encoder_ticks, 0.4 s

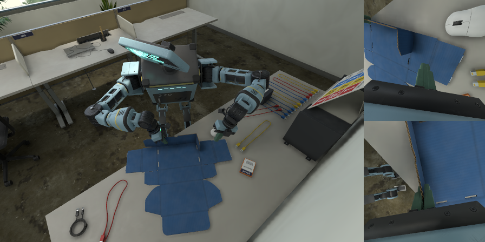R joints 119 36 -81 111 -84 78 -17, 475 -66 47, 1 36 -93, 100 2 2, 3. L joints 144 51 -104 99 -62 74 -134, 533 216 104, 2 -38 -93, -3 93 -38, 0. Torso joints 326. Base. Camera 1103 3 912, -67 3 -74, 9 99 -4
3405,2462,1132,3311,1087,2931,1854,3,3681,2634,867,3174,1344,2893,523,0,326,0,0,2048

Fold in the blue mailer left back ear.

3386,2494,1156,3319,1110,2898,1824,0,3628,2751,869,3092,1390,2915,321,0,327,0,0,2048
